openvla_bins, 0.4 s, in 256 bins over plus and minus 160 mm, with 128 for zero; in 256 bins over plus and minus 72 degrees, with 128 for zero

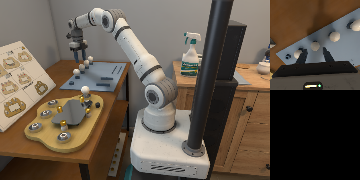R -361 -200 1207, 0 89 46, 49 -40 78, 54. Base. Camera 1261, 0 -89 -46

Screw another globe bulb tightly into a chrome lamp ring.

128 149 140 128 128 128 124 128 128 128
